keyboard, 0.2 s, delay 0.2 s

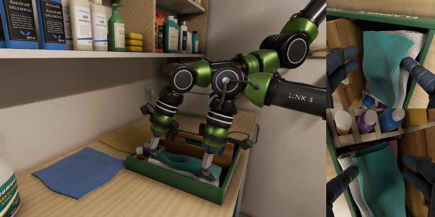R 8 284 578, 3 86 50, 55 -43 71, 62, tips 0 -40 146, 12 38 147, -12 39 147. L 148 292 495, 12 89 45, -51 44 -74, 62, tips 0 40 145, 12 -39 147, -12 -39 147. Base. Camera 386, 1 27 96, 100 -2 0

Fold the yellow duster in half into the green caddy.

R> a2 r11 s2 x1 L> a2 r10 s2 j1
